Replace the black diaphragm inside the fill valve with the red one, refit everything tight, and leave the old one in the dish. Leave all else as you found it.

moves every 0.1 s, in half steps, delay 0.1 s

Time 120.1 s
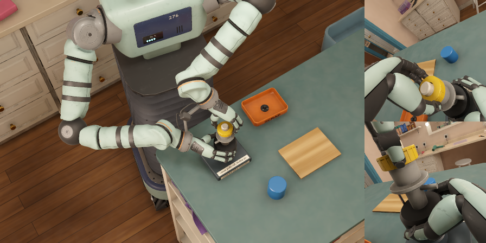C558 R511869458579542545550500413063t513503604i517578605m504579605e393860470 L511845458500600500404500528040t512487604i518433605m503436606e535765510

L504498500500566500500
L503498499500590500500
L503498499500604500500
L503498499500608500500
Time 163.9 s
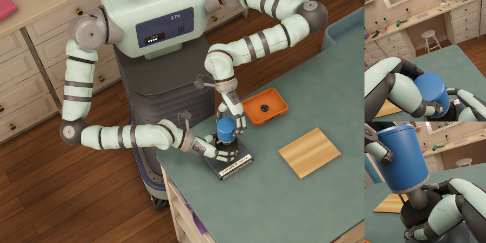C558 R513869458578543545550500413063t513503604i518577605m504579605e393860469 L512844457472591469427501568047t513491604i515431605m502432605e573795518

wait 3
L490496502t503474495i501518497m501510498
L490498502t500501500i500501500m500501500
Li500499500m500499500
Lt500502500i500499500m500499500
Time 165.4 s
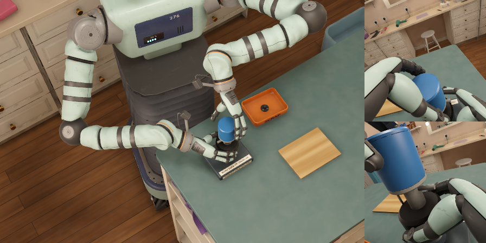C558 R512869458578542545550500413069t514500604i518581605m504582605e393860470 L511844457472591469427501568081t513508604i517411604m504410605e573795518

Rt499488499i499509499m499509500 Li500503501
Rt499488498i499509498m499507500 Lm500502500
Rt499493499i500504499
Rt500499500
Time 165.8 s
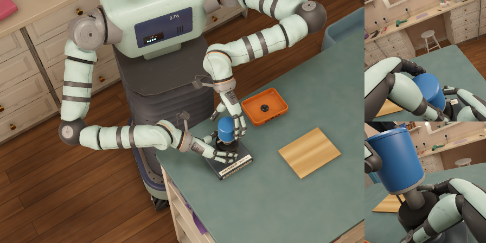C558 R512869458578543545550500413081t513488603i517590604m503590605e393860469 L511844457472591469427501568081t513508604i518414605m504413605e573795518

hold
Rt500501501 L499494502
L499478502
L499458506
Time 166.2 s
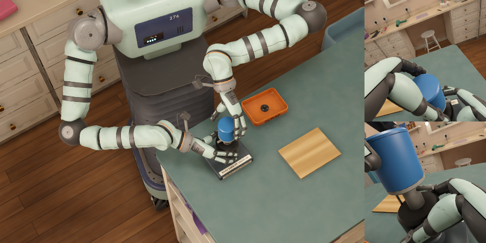C558 R512869458578542545550500413081t513489603i518587605m503590605e393860469 L511843457472591469427501568081t512508604i518414605m504413605e573795518

Ri500503499 L506436522
R497496503 L515424541
R485488495i501503499 L527436568
R470478485i500501500 L534456587
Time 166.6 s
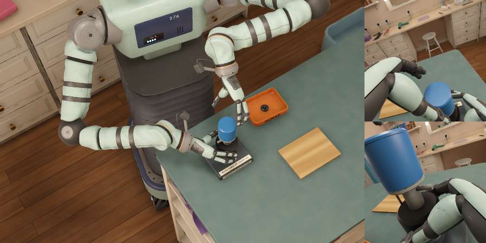C558 R511869458578542545550500413081t513489603i518590604m503590605e393859469 L513829463472591469427501568081t512508604i517414605m504413605e574787524

R447464471i500499500 L533468584
R428452460 L528476571
R423442458 L518482549
R426436459 L511488531e512504527
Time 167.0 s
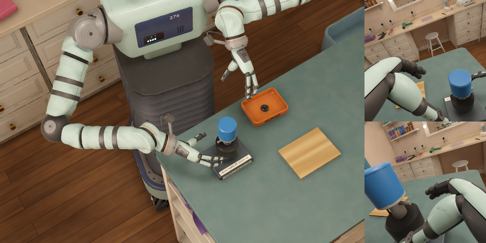C558 R498861451578543545550500413081t513489603i518589604m503590605e382850467 L520823480472590468427501568081t512508604i517414605m504413605e582781540

R438438467 L506494516
R454444476
R470458485m500499500
R482472492
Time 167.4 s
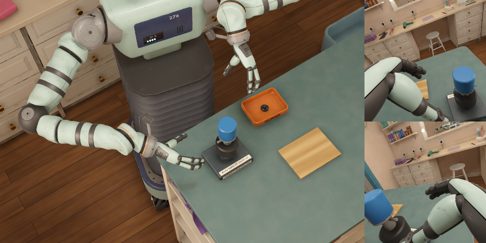C558 R487849444579543545550500413081t513489603i518589604m503590605e370834466 L521822483472591469427501568081t512508604i517414605m504413605e583781544

R490484498 L498496504
hold
hold
R501498503
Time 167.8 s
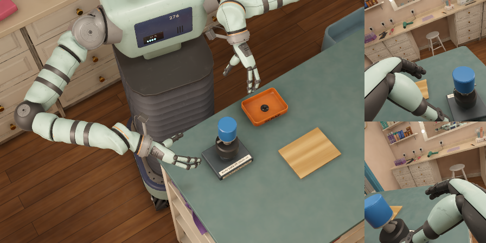C558 R484846442578543545550500413081t513489603i518589604m503589605e368830466 L521822483472591469427501568081t512508604i517414605m504413605e583781544

hold
hold
hold
hold
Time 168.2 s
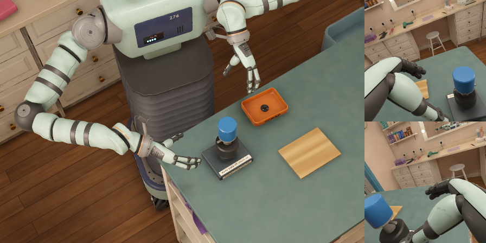C558 R484846442578543545550500413081t513489603i518589604m503589605e368831466 L521822483472591469427501568081t512508604i517414605m504413605e583781544

hold
hold
hold
hold
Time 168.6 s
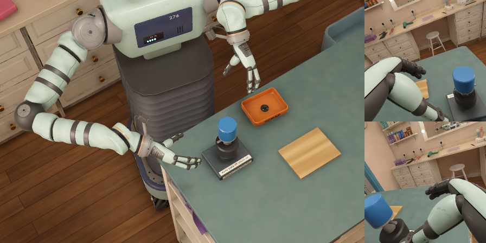C558 R484846442578542545550500413081t513489603i518589604m503589605e368831466 L521822483472591469427501568081t512508604i517414605m504413605e583781544

done
